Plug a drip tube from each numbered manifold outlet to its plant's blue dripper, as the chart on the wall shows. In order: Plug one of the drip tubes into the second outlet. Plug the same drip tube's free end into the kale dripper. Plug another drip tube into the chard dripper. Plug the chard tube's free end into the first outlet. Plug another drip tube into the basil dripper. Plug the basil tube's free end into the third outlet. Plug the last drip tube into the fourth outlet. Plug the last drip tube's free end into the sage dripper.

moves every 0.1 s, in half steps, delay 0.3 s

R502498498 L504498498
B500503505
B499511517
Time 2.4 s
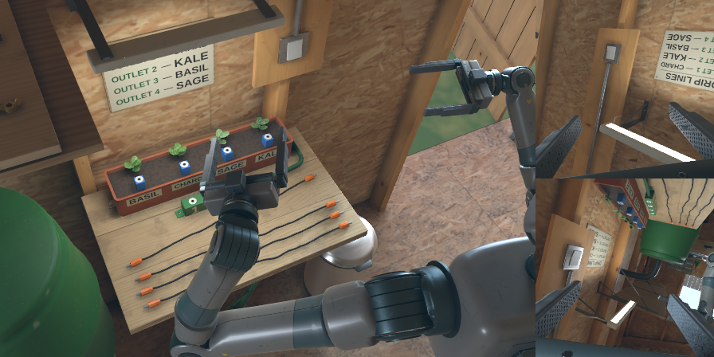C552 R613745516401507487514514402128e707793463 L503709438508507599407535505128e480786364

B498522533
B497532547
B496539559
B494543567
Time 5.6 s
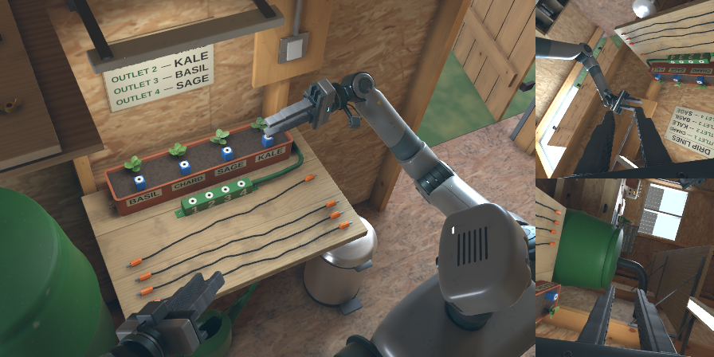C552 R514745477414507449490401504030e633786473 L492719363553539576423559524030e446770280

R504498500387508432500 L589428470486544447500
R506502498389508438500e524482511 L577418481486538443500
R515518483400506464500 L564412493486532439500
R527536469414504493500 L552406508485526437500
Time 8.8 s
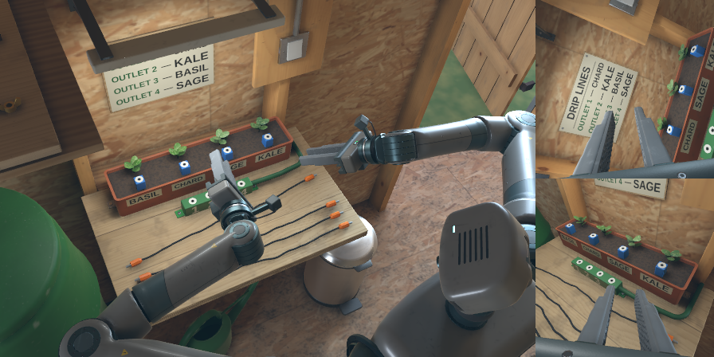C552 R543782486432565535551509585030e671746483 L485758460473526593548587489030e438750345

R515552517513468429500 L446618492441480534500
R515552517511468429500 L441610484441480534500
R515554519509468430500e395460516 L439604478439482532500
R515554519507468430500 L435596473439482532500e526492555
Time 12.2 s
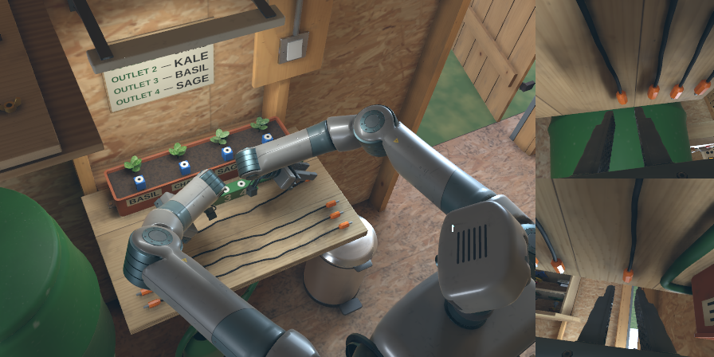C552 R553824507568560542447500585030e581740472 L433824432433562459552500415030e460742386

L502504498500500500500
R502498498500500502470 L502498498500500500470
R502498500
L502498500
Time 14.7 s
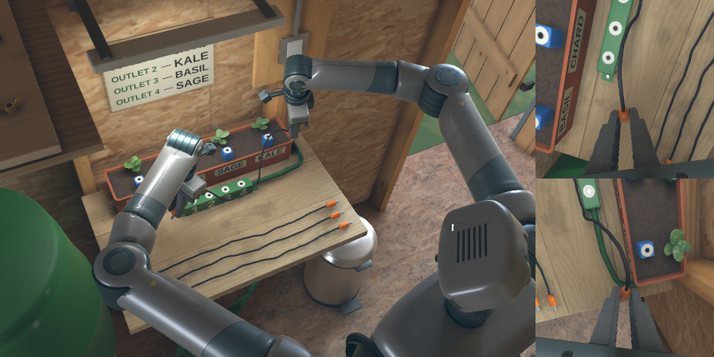C552 R535789517500599517491483598014e619719487 L461805459491599507578512438015e448735371

R467488517494520548500 L554506556537488469500
R467498515494520548500 L550510556537486469500
R467510515494518548500 L546514556537486469500
R469520513492518548500 L542516554537486469500
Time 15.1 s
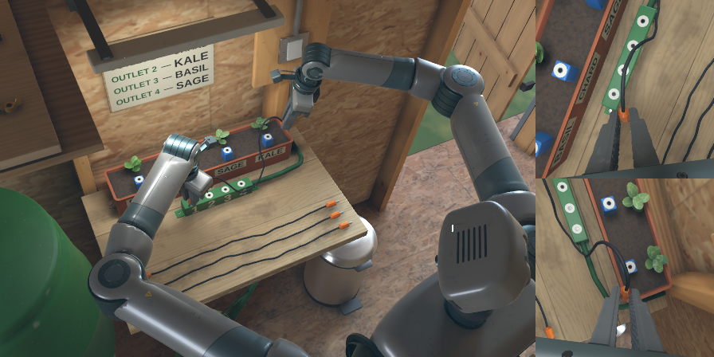C552 R529785520475596514506487599014e628722489 L470805469506596527584509447015e446741367

R471534513492518548500 L536522553537486469500
R474540511492518546500 L528524547535488471500
R482532507495512534500 L519518533525492477500
L509508518516494487500
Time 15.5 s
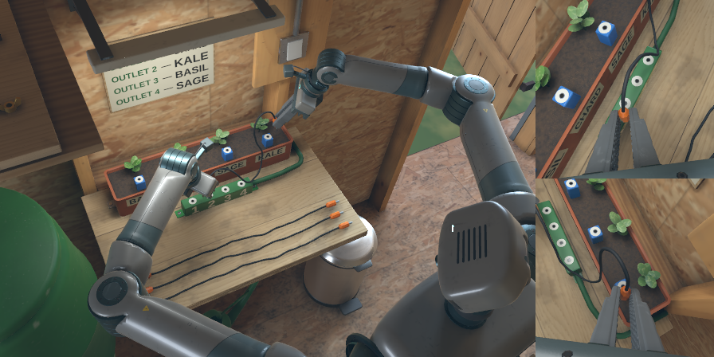C552 R524788523453587514519495598014e638731489 L477808478519587546589504455015e446751363

hold
hold
hold
hold
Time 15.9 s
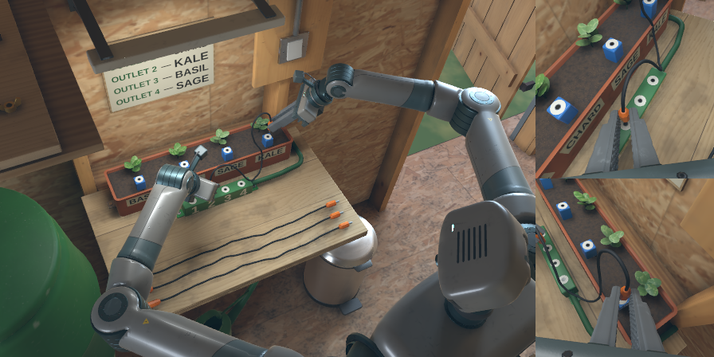C552 R521793524441579515524500597014e643738489 L479810482525579556591500459015e446757360

L502498498
hold
R500498496
hold
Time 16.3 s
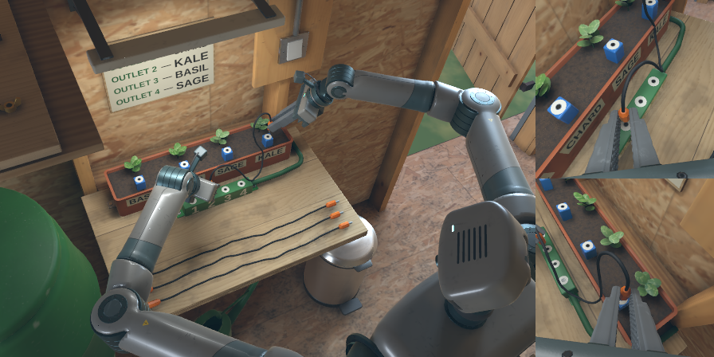C552 R521793524441579515524500597014e643738489 L479810482525579557591500459015e446758360

hold
R496510496 L498512496
R494522494500500502500e486510501 L496526494502500500500
R494536494 L496538494
R498538496500502500500 L496540494500500500500
R500528498 L498528496
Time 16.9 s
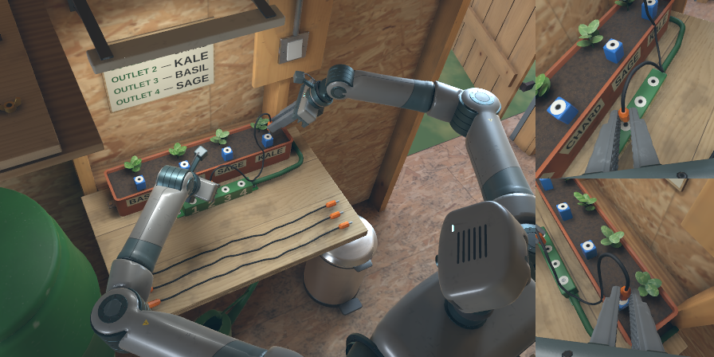C552 R521794524441579515524500597014e642739489 L479811482525579556591500459015e446758360

hold
hold
hold
hold
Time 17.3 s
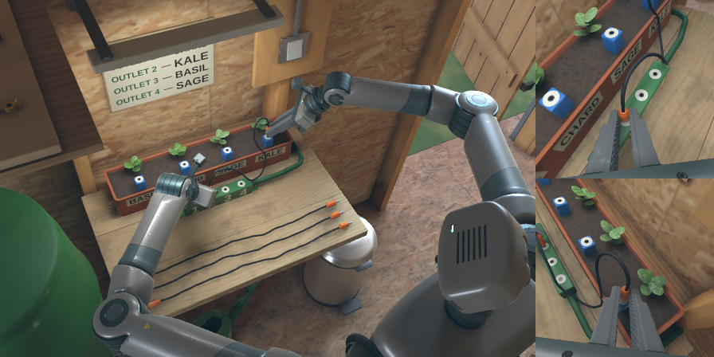C552 R520798524440579516525500597014e642740489 L479816482525578557591500459015e447761359

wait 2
R502520496 L500524496494500502500
R504534496 L500538494492500502500e509504514
R504546496498498496500 L500550494490500504500
R504550496498498494500 L500554494
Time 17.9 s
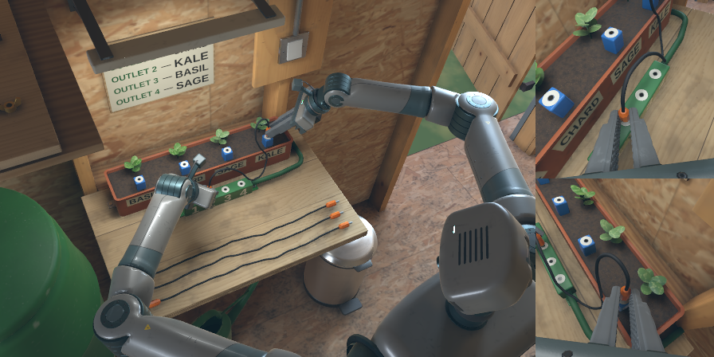C552 R520799524440579516525500597014e642741489 L479816482526578557591500459015e447761359

R508550494 L498556490
R510544494496500490500 L495554486488500502500
L496552488
R506538494496500490500 L498540492488500502500
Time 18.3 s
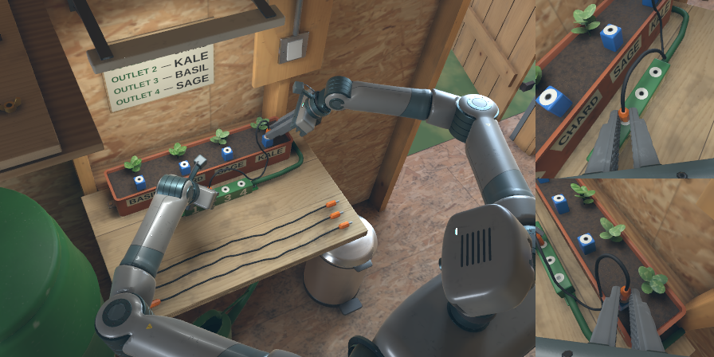C552 R520801524439577516525499597014e642743488 L479818482525578557591501459015e447761360

R502518496496500494500 L500518496494500500500
R500496496498500498500 L502498498498500498500
R500492496498498500500 L502492498
R500490496
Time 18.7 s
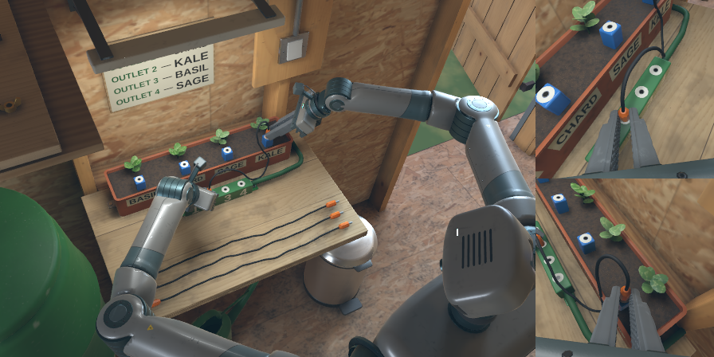C552 R520801524439577517525499597014e642743488 L479819482525578557591501459015e448762360

hold
hold
hold
R500492496500500502516 L502494498502500500516
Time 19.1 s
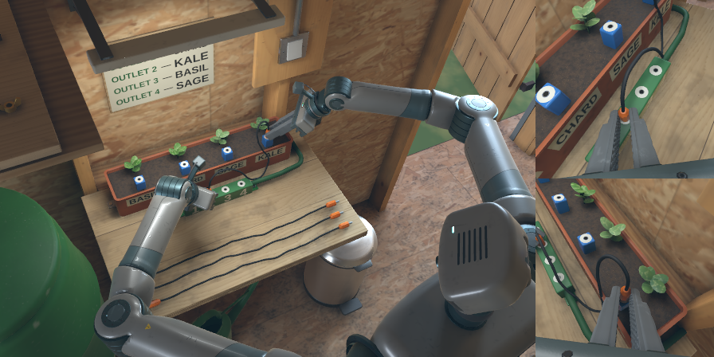C552 R520801524439578515524500597014e643743488 L479819482526578556591499459015e447762360

R504490494 L500490494
R529470485500500496500 L489470468498502504500
R555450478502496490500e536462501 L476444445494504506500
R571436469503492478500e532438503 L465428427485508515500
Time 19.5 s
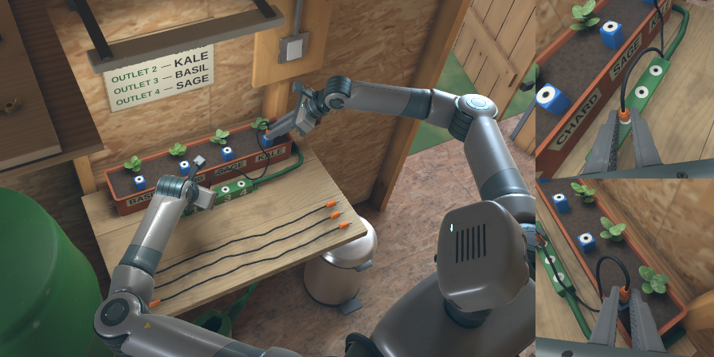C552 R520800524439577515524500597030e643742489 L479818482526578557591500459031e447761359

R579440461505488466500 L461428419477512523500
R574454455504486458500 L461440417469514529500
R570466455504484454500 L459450420467516531500
R566476453504484452500 L457460420465516533500e492428512
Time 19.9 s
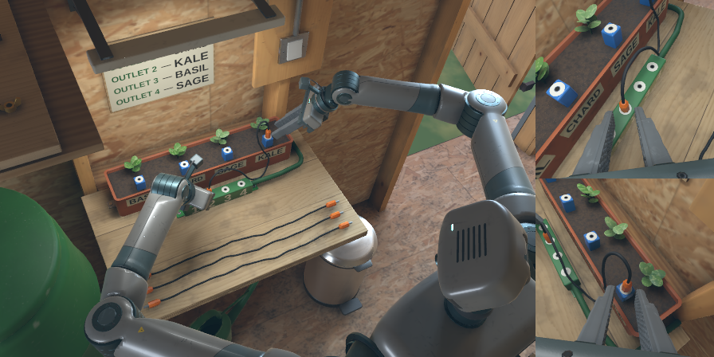C552 R528793521444581515522497598030e649734489 L475810474523582553590502457031e442753354

R564484449504482452500 L457466420465516533500e494432510
R562492445504484452500 L457472422465516533500e499434516
R560500444504484452500 L457476422465516533500e501446514
R556508444504484452500 L457482426465516531500e505456520
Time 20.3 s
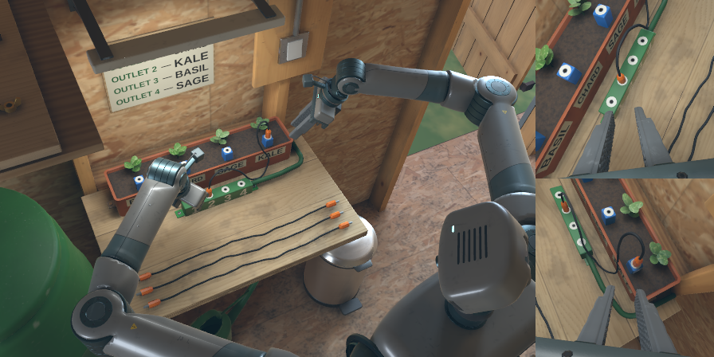C552 R539787514464592513512490599030e647725489 L468802462512593536585509448031e440742354

R552514444504482452500 L457488428465516531500e505462516
R548522444504482452500 L457496430465516533500
R546526444506484452500 L457500432465516533500
R544532444506484452500 L459506434465516533500
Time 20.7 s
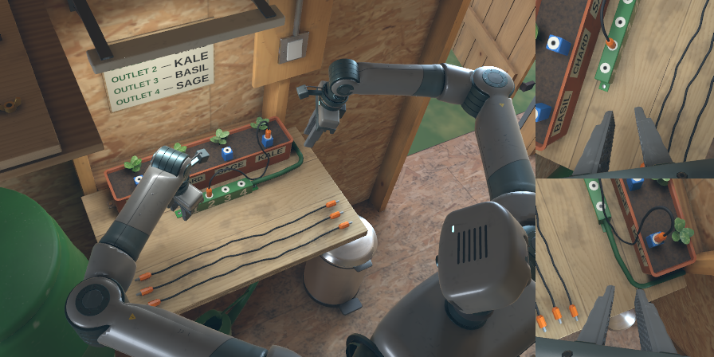C552 R548787505487598514500486599030e641719489 L461799449497598518578514439031e440734356

R542536446506484454500 L459512438467516533500
R538542450504484454500 L462518441467516533500
R536546453504484454500 L464522447467516533500
R532550455504484454500e407512488 L466526451465516533500
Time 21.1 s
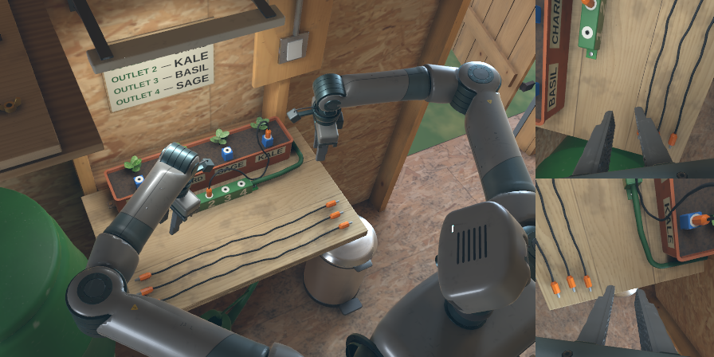C552 R555792496512598517487485598030e631718489 L454799439480598500569514429031e441730358

R530554459504484454500e405506484 L468532453465516533500
R527556463506484454500e397502478 L472538459467516531500e522498549
R525558467506484454500e387502470 L475542463467516531500e528490557
R521560473506484454500e383510465 L477546469467516533500e535488567
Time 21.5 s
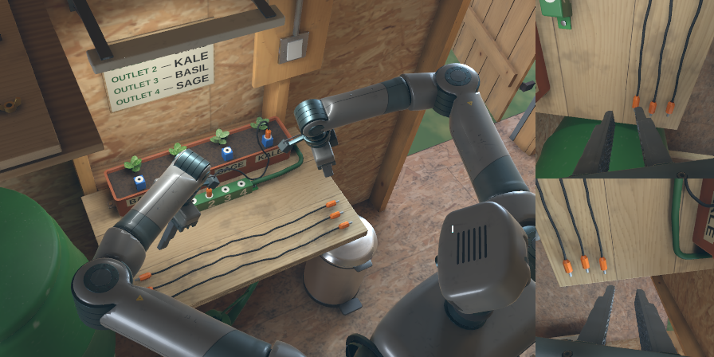C552 R561800489535591521474487596030e618719487 L448803430462591485560512421031e443730363

R519562479506484454500e386532462 L481548473467516533500e543496574
R516562487504484456500e396552462 L485552481467516533500e551516576
R512560492504484458500 L487552486469514531500
R508542494503488470500 L494538492479510521500
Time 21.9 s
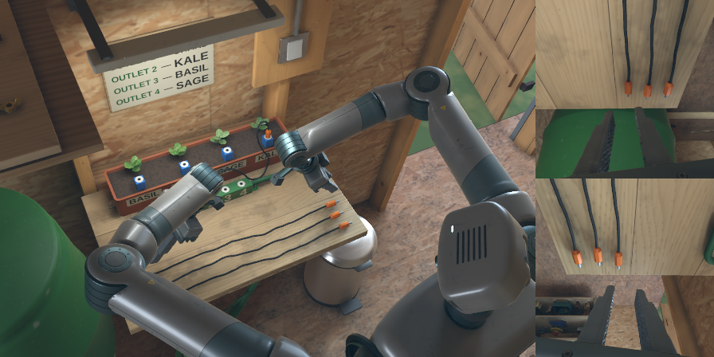C552 R565810484555579528463493593030e600720482 L444811425444579474551507414031e448728371

L498520494488506512500
hold
hold
hold
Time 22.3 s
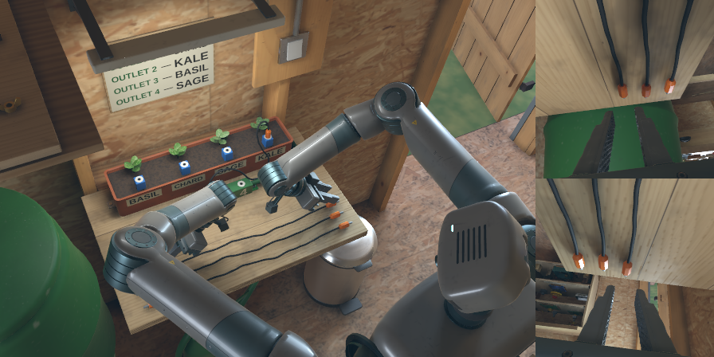C552 R566819483568565535455500589030e589728477 L442818423431564467544500410031e454732380

R502500500 L502498500
hold
hold
R504498500
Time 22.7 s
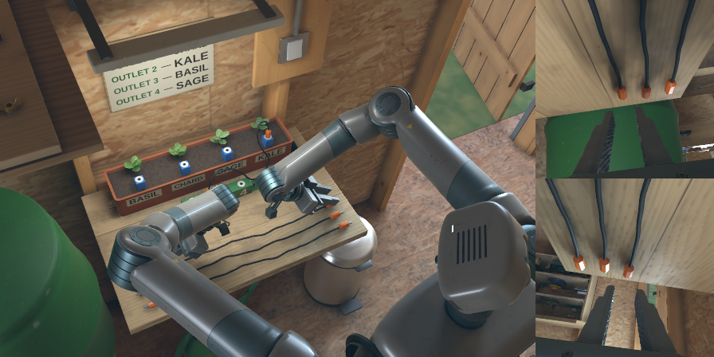C552 R566819483569563535454500589030e588728477 L442819422430563467543500410031e454732380

R504498500
hold
hold
hold
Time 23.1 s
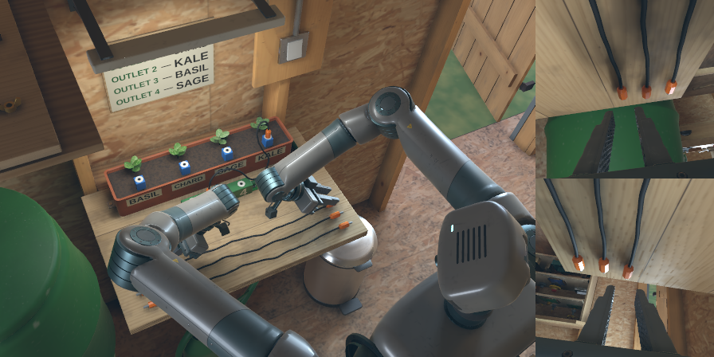C552 R567819483569564535454500589030e589728477 L442819422430563467543500410031e454732380

R504522502500498500500 L496520496
R508542504500494500500 L490542492500498500500
R508556504 L490558492
R506552502 L494554494
R502536500 L498538496
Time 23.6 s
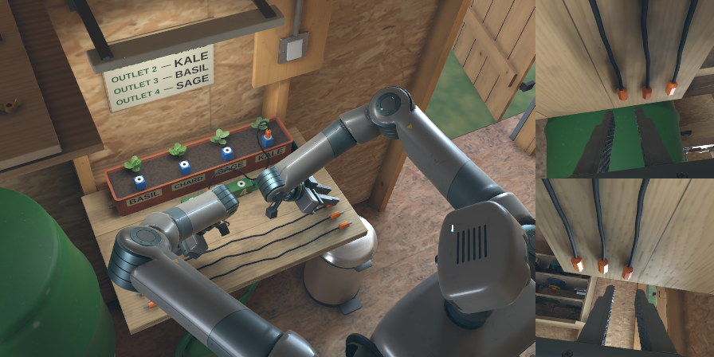C552 R567822483568564536453500588030e589730477 L441822422430563466543500410031e454734380

hold
R502506500
R502500500500500500470 L502500498502500500470
hold
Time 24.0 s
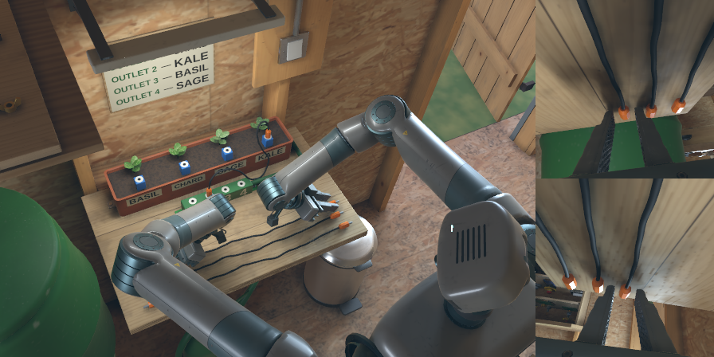C552 R567829484568563537452500588030e588735477 L440829421430563466544500410031e455739381

L502498500500500500500
hold
hold
hold
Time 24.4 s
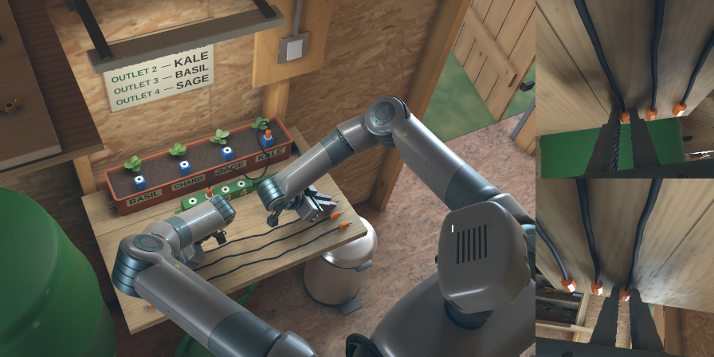C552 R567829484568563537452501588014e588736477 L440829421430563466544500410015e455739380

hold
hold
R502498498
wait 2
R484474497499506516500 L507472514512494490500
R462452496497510530500 L511446530521490479500
R440434494496516542500e533436519 L516424547531486471500e473442471
R428432491494516546500 L520418555533484467500e475440469
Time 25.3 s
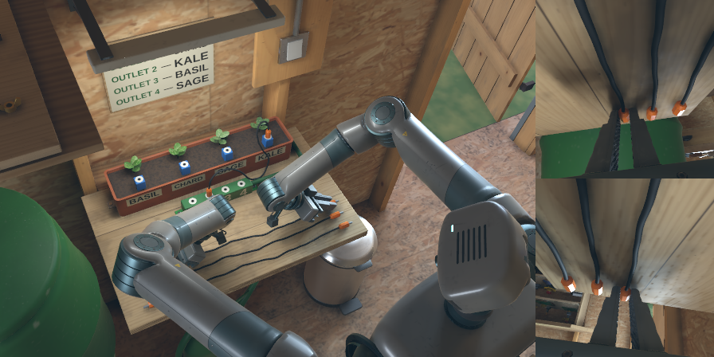C552 R567829484568564537452500588014e588735477 L440829422431563466544500410015e455739380

R416434489494518546500 L523416565535484467500
R405440488494518548500 L523416573535484467500
R397448486494518548500 L525418579535484467500
R391452486494518548500 L525420585535484467500
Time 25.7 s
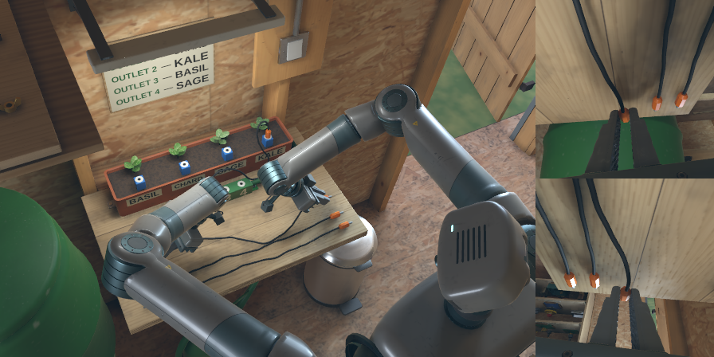C552 R558820483555578530460493591014e594725480 L442818429444578472551506414015e450729375

R387458486494518548500 L528422589535484467500
R383462485494518548500 L530424591535484467500
R379468485494516548500e492500496 L532430593535484469500
R375472485494516548500e488502494 L532436595535484469500
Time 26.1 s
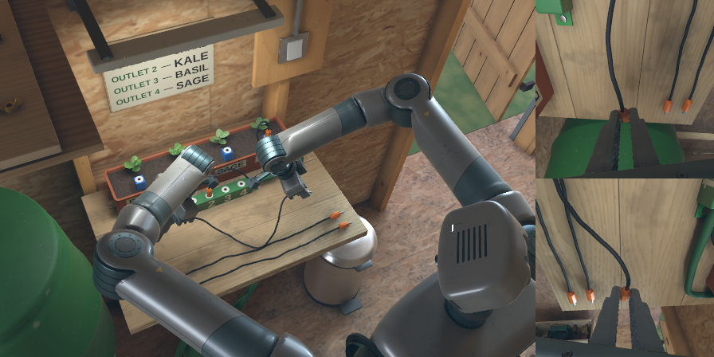C552 R541811481535591523472487595014e596720481 L446805442462591484561512421015e449724373

R375476485494516548500e482506493 L532442597535484469500
R373480485494518548500 L530446597535484467500e513500518
R375486485494518548500 L530454595535484467500
R377490487494518548500 L530460593537484467500
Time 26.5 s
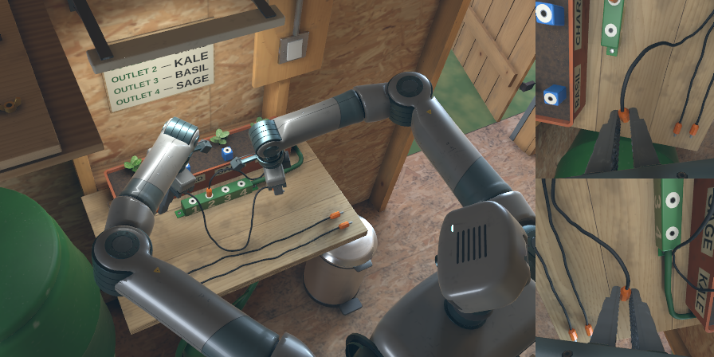C552 R521807479512598517485485598014e595720480 L450795457480598500570514430015e450722374

R381496489494516550500 L530470589537484467500
R386500491494516550500 L529480585537484467500
R392506492494516550500 L525488579535484469500
R398508496496518548500 L525498575535484469500
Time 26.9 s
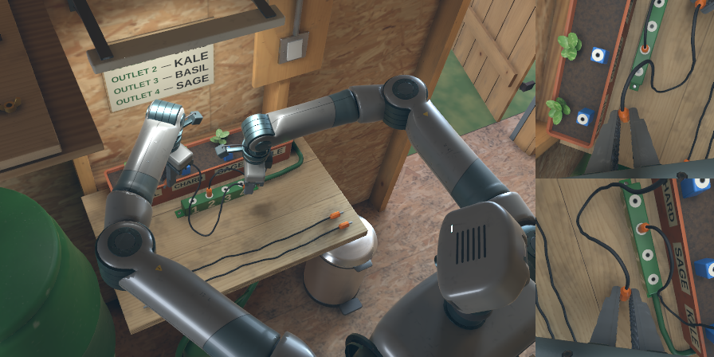C552 R501805476488598514499486599014e592724479 L455788473498598517578513439015e451724376

R406514498496518548500e494556496 L523510567535484469500
R412518502494518550500e500560498 L520522559535484467500
R422524503494516550500 L518532551537484467500
R436526507494516546500 L516540541535484469500
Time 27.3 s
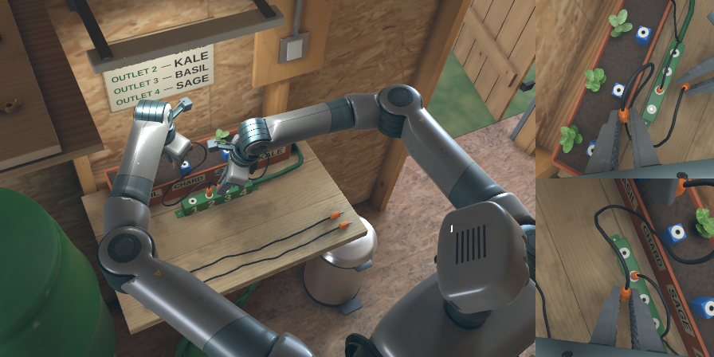C552 R483806476464592513512491599014e591731479 L459786486512592536585509448015e451730376

R458518506497512534500 L511530526525488477500
R480510503499506520500 L506516512
L504502504
hold
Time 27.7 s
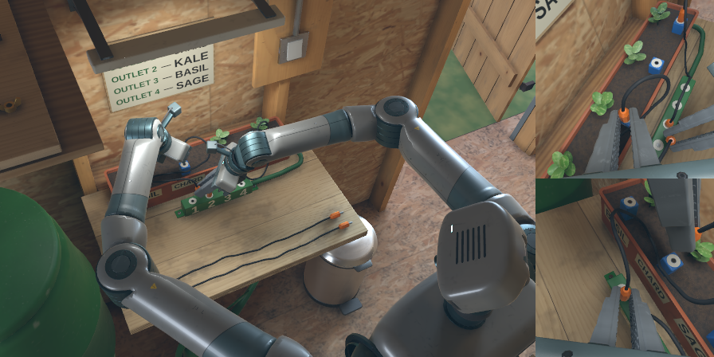C552 R470810477443581514523499597014e593741479 L461792494524581554590502457015e449742372

hold
hold
hold
hold
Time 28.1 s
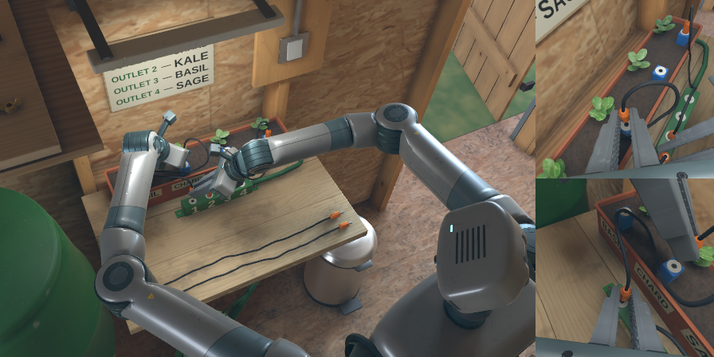C552 R468810477438577515524500597014e593743479 L462793495526577558591500459015e449744371

hold
R502500498 L504500498
R500512498 L502510498e504500506
R498526498500500502500 L502524498e506510506
R500536498 L500536496
R502538500500500500500 L500538496
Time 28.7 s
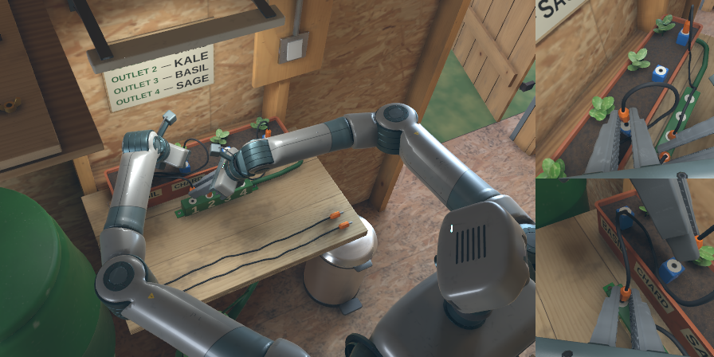C552 R468811477438577515524500597014e593744479 L462793495526577558591500459015e449744371

R504528500 L502528498
L502514498
L504510498498500502500
hold
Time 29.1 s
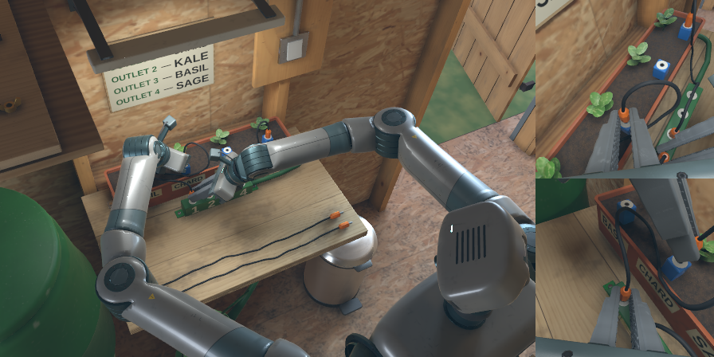C552 R468816477438577515524500597014e593747478 L461799495526577558591500459015e449746371

hold
hold
R504524498500500496500 L502522498492500502500
R506538498500500494500 L502536496490500502500
